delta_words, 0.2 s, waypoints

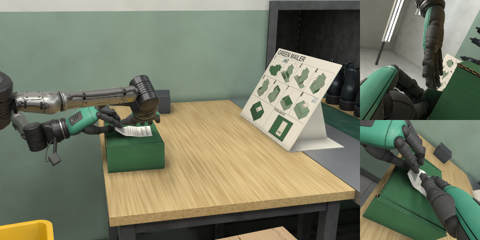R -109 388 1044, -1 99 15, -10 -15 98, 29, tips 55 104 74, 27 143 97, 5 153 102, -18 145 98, -40 124 84. L -182 357 1127, 75 37 55, -54 83 17, 0, tips 16 -41 124, 21 -52 126, 4 -51 125, -12 -46 121, -28 -49 109. Base. Camera 1211, 0 29 96, 100 0 0

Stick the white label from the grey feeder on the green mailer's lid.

R right 0 tipaway 0 open 1t500500500i500500500m500499501r500500500l500500500 L right 1t499490496i499510496m500505498r500500500l500500500 B500500500
